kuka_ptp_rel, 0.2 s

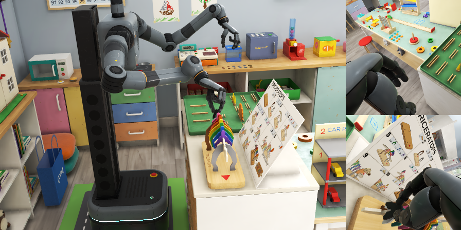R joints -6 75 -15 126 15 -81 59, 490 -454 169, -3 -45 -90, 93 -35 14, 2, tips 18 31 123, 24 55 125, 6 44 66, -13 42 58. L joints 39 37 0 91 60 -97 7, 633 275 255, -22 -24 -95, -92 36 12, 42, tips 17 -17 124, 26 -76 125, 6 -76 124, -13 -40 66. Torso joints 635. Base. Camera 344 -1961 814, -2 92 -40, 100 0 -6

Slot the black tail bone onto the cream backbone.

R: PTP_REL {A1 -0.33, A2 0.29, A3 -0.07, A4 -0.10, A5 -0.04, A6 0.86, A7 -0.62}
R: GRIP(0.0)
L: GRIP(42.2)
